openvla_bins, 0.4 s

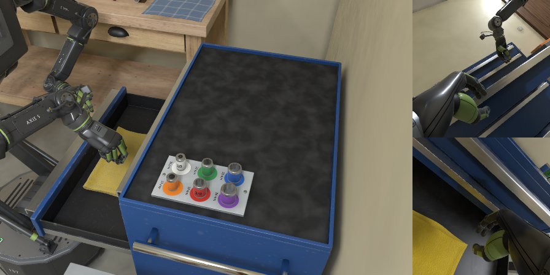R -274 58 1169, 0 72 70, 97 16 -17, 23, tips 15 28 125, 23 65 125, 6 66 125, -10 40 66, -21 39 60. L -435 -92 1461, 67 74 -3, -39 39 83, 22, tips 15 -28 125, 23 -65 125, 6 -65 125, -10 -40 66, -21 -39 60. Base. Camera 1674, 0 -72 -70

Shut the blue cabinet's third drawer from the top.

128 128 128 128 128 128 60 128 128 128 128 128 128 128 128 128 128 128 128 128 128 128 135 130 127 128 128 128 60 128 128 128 128 128 128 128 128 128 128 128 128 128 128 128 128 128 128
